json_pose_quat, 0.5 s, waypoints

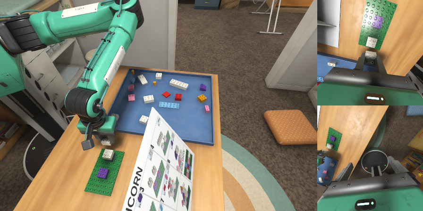R 498 10 1102, 0 0 -100, 0 -100 0, 110. L 514 343 868, -1 1 -100, -55 -83 0, 31. Base. Camera 865 385 1398, -57 29 -77, 49 87 -3
{"right": {"position": [0.498, 0.010, 1.102], "rotation": [0.000, 1.000, 0.000, 0.000], "gripper": 0.110}, "left": {"position": [0.514, 0.343, 0.868], "rotation": [0.002, -0.957, 0.290, 0.005], "gripper": 0.031}, "base": [0.000, 0.000, 0.000]}

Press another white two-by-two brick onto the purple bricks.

{"right": {"position": [0.499, 0.010, 1.102]}, "left": {"position": [0.591, 0.288, 0.856], "rotation": [0.006, -0.943, 0.331, 0.001], "gripper": 0.000}}
